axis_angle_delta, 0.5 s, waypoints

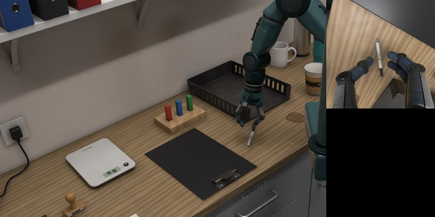R 262 348 949, -7 12 -99, 26 96 9, 22, tips 0 -19 123, 10 17 123, -10 18 123. Camera -970 339 1769, 83 20 -51, 17 -98 -11

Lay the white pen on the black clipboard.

position: 4.9 -1.0 -0.6; rotation: -0.76 -0.48 0.43 8.6; gripper: 2.2; thumb: 0.0 0.0 -0.1; index: 0.0 -0.1 0.0; middle: 0.0 0.0 0.0
